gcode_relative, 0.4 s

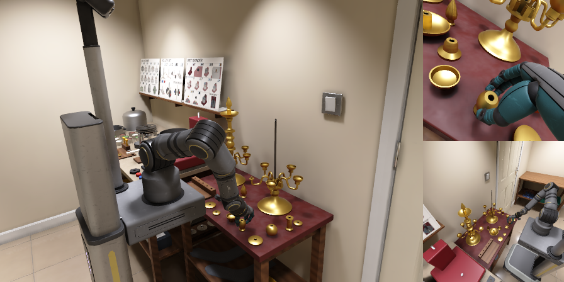R 347 -81 36, 0 32 -95, 100 1 0, 27, tips 13 19 105, 20 59 105, 5 59 105. Base. Camera -271 -860 704, 51 80 -31, 83 -55 -6

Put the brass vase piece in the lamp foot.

G91 G1 X0.8 Y-0.5 Z19.9 A0.0 B0.0 C0.0 S10.9
M100 (thumb) 1.0 9.3 -2.9
M100 (index) -1.1 -6.3 -1.4
M100 (middle) 0.0 -6.4 -1.2
